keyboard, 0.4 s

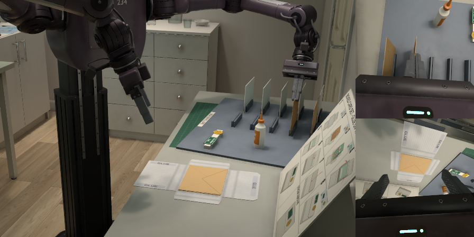R -73 396 1101, 39 92 4, -11 0 99, 110. L 393 464 1431, -21 82 -53, -93 0 37, 0. Base. Camera 600, 1 36 93, 100 -2 0

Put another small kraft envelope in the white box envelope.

L> a63 r27 s14 i2 q3 j9
